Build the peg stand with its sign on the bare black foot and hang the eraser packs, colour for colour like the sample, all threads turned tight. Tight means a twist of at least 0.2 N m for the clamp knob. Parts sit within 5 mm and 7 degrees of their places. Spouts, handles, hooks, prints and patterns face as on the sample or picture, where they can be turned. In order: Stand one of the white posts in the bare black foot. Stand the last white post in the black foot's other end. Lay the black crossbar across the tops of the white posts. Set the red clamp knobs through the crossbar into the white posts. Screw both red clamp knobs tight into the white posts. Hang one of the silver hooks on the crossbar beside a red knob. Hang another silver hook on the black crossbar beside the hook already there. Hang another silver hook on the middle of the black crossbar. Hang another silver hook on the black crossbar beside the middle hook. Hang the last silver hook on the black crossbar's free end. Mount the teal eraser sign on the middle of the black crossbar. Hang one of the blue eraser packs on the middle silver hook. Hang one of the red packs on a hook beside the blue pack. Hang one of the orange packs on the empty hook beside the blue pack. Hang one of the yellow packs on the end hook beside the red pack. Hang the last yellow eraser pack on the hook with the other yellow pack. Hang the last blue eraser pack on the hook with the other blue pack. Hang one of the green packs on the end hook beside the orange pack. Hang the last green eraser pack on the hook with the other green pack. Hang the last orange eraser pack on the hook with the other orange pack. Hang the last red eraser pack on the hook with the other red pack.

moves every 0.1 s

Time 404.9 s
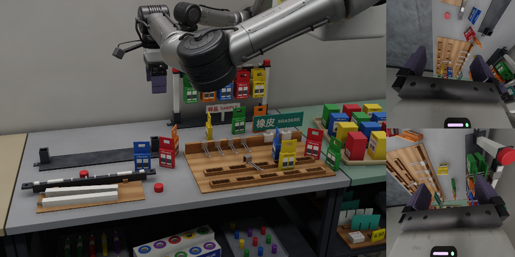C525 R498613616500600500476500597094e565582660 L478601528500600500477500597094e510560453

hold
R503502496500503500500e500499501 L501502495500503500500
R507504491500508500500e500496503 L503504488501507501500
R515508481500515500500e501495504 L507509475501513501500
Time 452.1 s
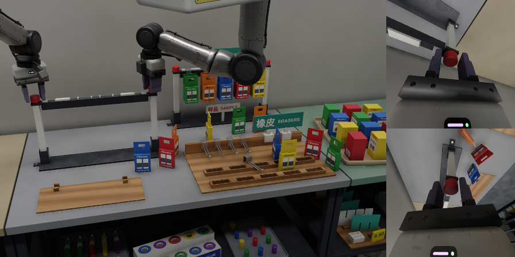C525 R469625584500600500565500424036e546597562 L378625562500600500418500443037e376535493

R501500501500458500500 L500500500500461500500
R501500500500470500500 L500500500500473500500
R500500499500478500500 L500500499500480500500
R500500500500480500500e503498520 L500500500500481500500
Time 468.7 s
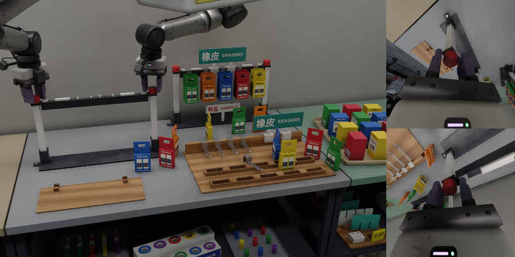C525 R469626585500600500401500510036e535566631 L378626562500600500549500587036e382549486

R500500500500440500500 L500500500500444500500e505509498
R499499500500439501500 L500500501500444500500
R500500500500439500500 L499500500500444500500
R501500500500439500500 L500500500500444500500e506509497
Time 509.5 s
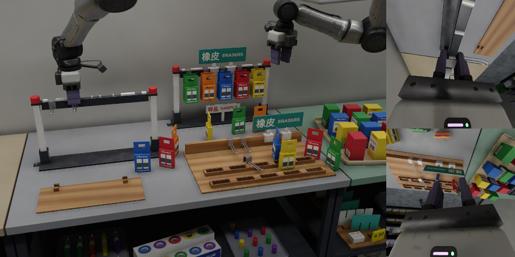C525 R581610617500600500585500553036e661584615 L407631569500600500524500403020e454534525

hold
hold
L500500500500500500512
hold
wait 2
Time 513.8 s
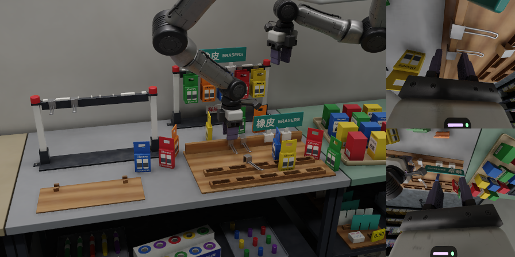C525 R581610617500600500585500553036e661584615 L537671587500600500523500403035e487570552

L500517499
L500511500
hold
hold
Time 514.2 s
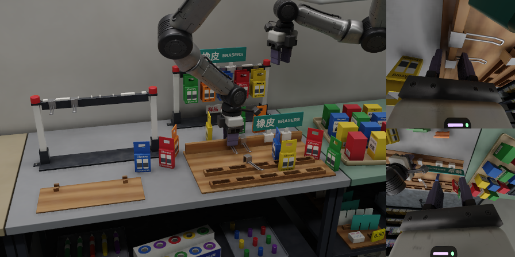C525 R581610617500600500585500553036e661584615 L537676587500600500523500403035e490572552

L499500500500500500479
hold
hold
hold
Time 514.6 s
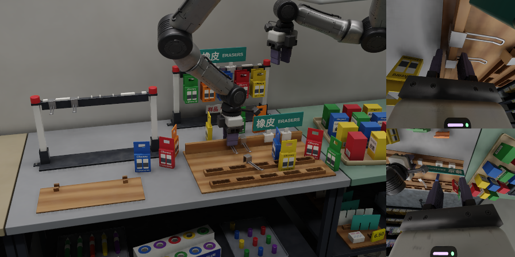C525 R581610617500600500585500553036e661584615 L537676587500600500523500403029e490572552

hold
hold
L500499500
L500493500500500500491
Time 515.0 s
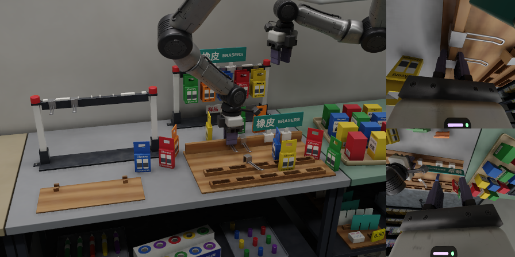C525 R581610617500600500585500553036e661584615 L537675587500600500523500403020e490572552

L500485500
L500477500
L499472499
L491466497
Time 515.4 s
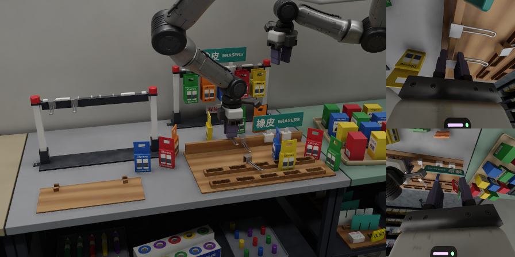C525 R581610617500600500585500553036e661584615 L537667587500600500523500403020e485568551

L482461494e470474494
L470461490
L462465487
L456470484
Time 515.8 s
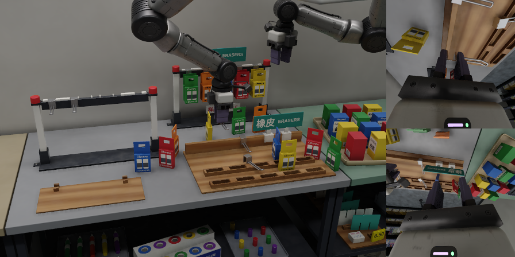C525 R581610617500600500585500553036e661584615 L525651583500600501523501403020e471556545

L453473484
L451475486
L451476487
L451476489
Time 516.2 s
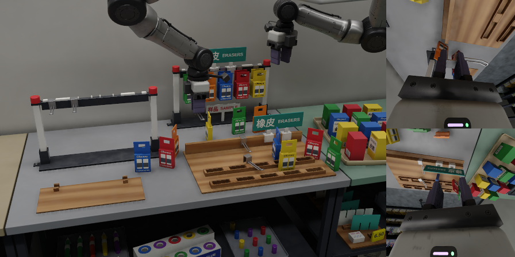C525 R581610617500600500585500553036e661584615 L505640577500600500523500403020e459542532

L450477490
L449478491e485468474
L448480492
L447481495
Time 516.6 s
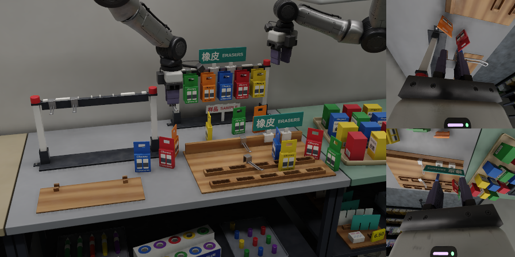C525 R581610617500600500585500553036e661584615 L483630573500600500523500403020e452529521

L447481496499499500500
L447482497
L447484498
L446485499
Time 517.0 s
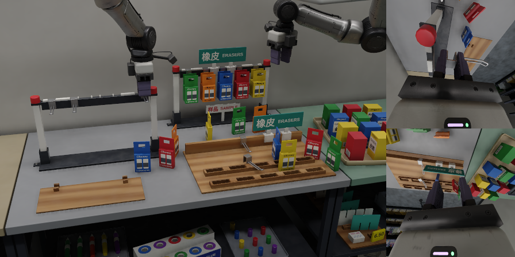C525 R581610617500600500585500553036e661584615 L461623571500600499523499403020e450521512

L445485501
L445487502e499492499
L446489504e499494505
L448495505e499499512
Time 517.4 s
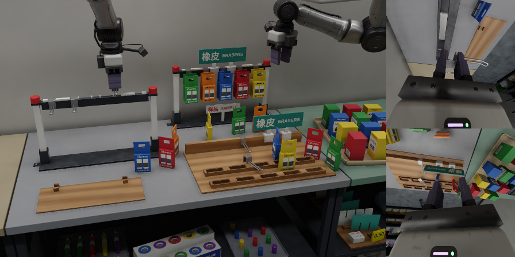C525 R581610617500600500585500553036e661583615 L437617572500600500524499403020e450518511

L454502505
L469509503
L486514501
L497511500
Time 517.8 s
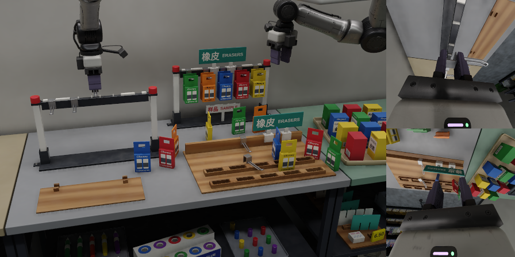C525 R581610617500600500585500553036e661584615 L424620573500600500523500403020e450521517

L500505500
hold
hold
L500504500501500500500
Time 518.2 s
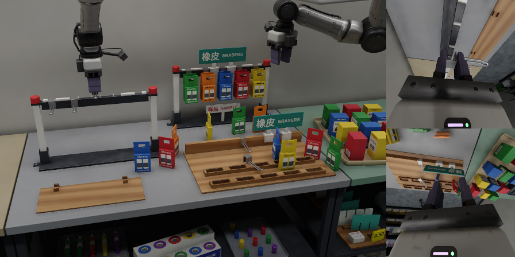C525 R581610617500600500585500553036e661584615 L424621574500600500523500403020e450522518

L500508500
L501510500
L501510500
L500512500
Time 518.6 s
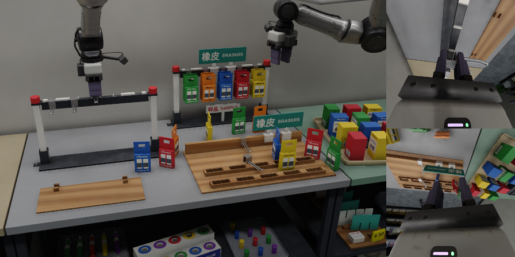C525 R581610617500600500585500553036e661584615 L424625573500600500523500403020e451524519

L500515500500499500500
L500513500
L500509501
L499504500
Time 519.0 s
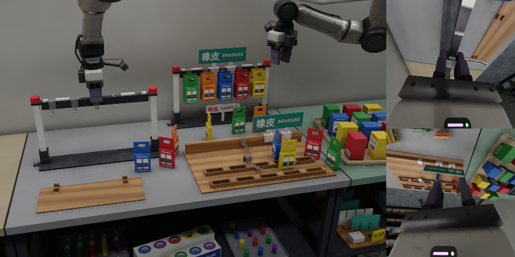C525 R581610617500600500585500553036e661584615 L424630574500600500524500403020e452528521

hold
hold
L500501500500500500512
hold
hold
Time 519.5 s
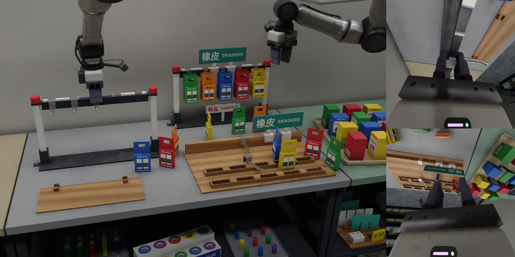C525 R581610617500600500585500553036e661584615 L424631574500600501524501403021e452528521

hold
hold
hold
L500498500
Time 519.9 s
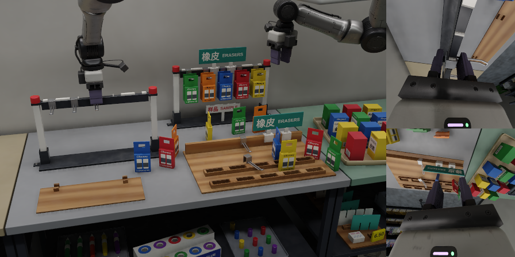C525 R581610617500600500585500553036e661584615 L424631574500600500524500403032e452528522

L500491500
L501483500
L506475499
L516472498500499500504
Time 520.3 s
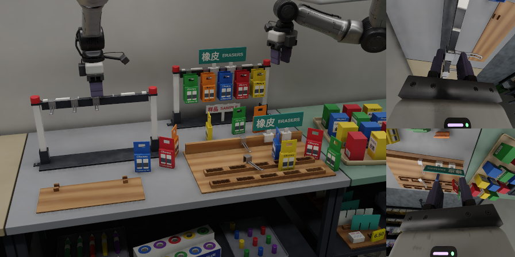C525 R581610617500600500585500553036e661584615 L426623573500600501524501403032e451524518

L535481496500498500500e496481483
L554495494499497500500
L564507493499496499500
L565513492500496499500
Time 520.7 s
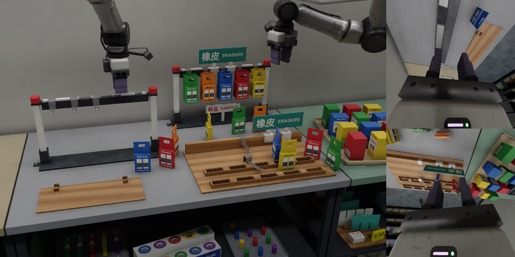C525 R581610617500600500585500553036e661584615 L448621571500600500529500404036e450519512

L564515492500496499500
L566516492500495499500
L565516493500495499500
L565516492500496499500
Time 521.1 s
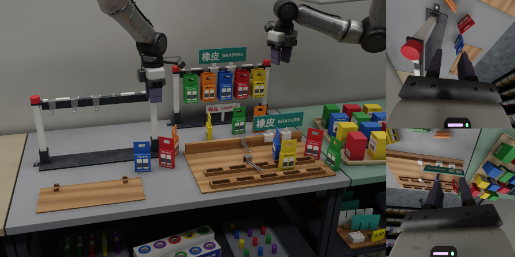C525 R581610617500600500585500553036e661584615 L475628568500600500535500406036e451524513

L565516492500496500500e506522518
L565516492499496500500
L564516493499496499500
L564516493500495499500
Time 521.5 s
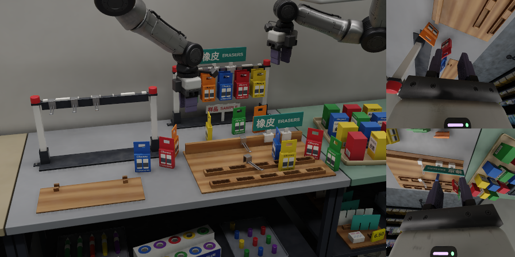C525 R581610617500600500585500553036e661584615 L503635564501600499540499408036e454535521

L564516493500495499500
L564517493500496500500
L562521493500496500500
L561526492500496499500e533544521
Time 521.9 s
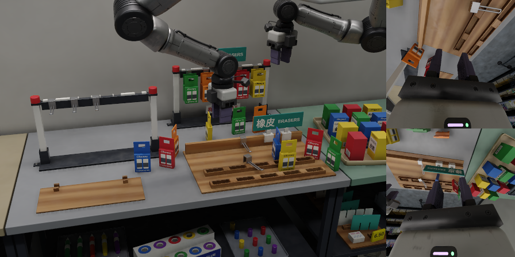C525 R581610617500600500585500553036e661584615 L530643561501600499546499411036e464553529

L555535493500497499500
L547542495500497500500
L534546495
L521545497500499500500
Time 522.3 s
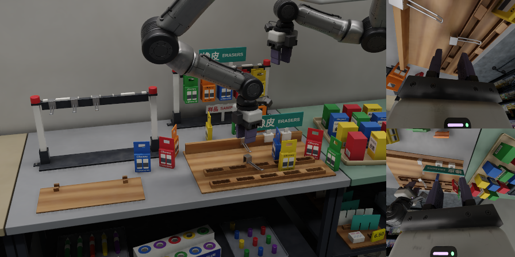C525 R582610617500600500585500553036e661584615 L548661559501600499549499413036e480570535

L509535499500499500500
L503523500
L500511500
hold
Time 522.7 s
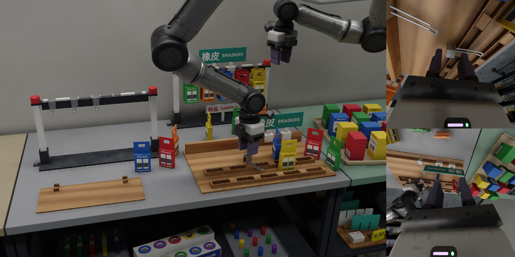C525 R581610617500600500585500553036e661584615 L549670559501600499550499413036e487576535

L499500500
hold
L499501500
L500507500500499501500e503502503
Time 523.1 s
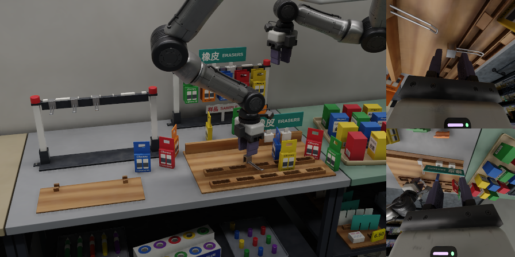C525 R581610617500600500585500553036e661584615 L549670559501600499550499413036e487576535

L500514499e508505503
L500517499501499501500e509506501
L500516499
L500510499
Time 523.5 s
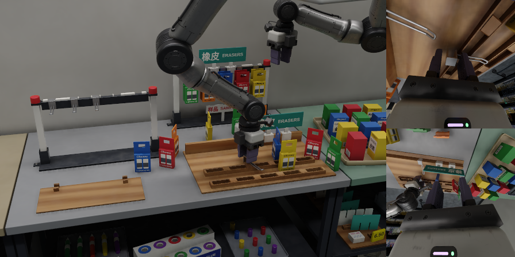C525 R581610617500600500585500553036e661584615 L549677558500600500551500414036e490578536

hold
hold
L500500500500500500479
hold
hold
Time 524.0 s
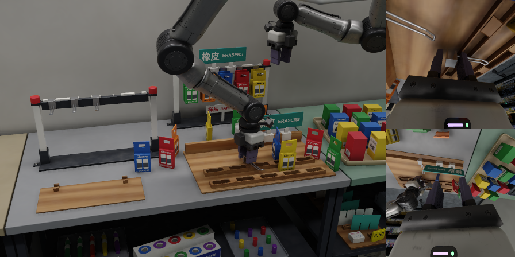C525 R581610617500600500585500553036e661584615 L549677558500600500551500414028e491578536

hold
hold
hold
L500498500500500500491
L500491500
